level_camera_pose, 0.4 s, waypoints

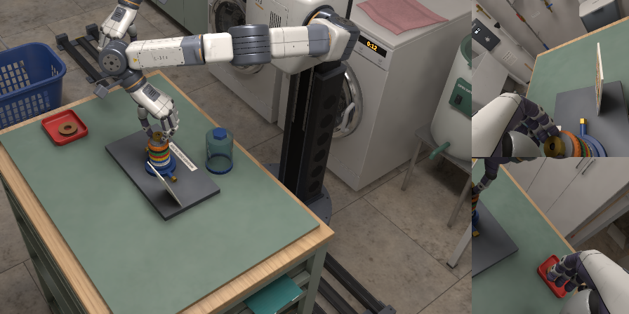R -287 909 1332, 0 100 0, -56 0 -83, 66, tips 15 6 124, 21 87 125, 4 88 126, -12 88 122, -28 90 109. L -172 967 1070, 0 100 0, -92 0 39, 24, tips 15 -27 124, 21 -67 125, 4 -66 125, -12 -65 122, -28 -67 109. Base. Camera 2024, 2 70 72, 100 -3 0
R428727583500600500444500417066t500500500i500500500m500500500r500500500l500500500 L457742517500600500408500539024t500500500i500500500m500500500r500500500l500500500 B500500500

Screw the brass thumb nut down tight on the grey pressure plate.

R428727583501600500443500418066m499500500l501500500 L457742517500600500430500572006t501488496i499505498m500501499r500502500l500502500
